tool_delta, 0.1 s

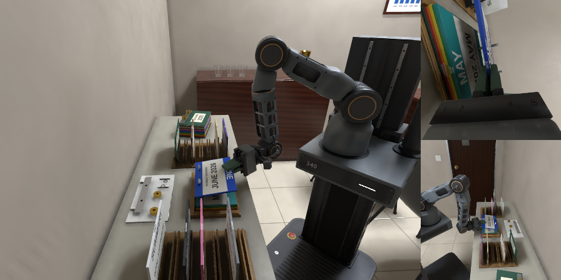R 55 478 695, -85 15 -51, -16 -99 -1, 5. Base. Camera 569, 0 46 89, 100 1 0

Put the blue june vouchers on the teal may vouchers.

R498477503501500501495
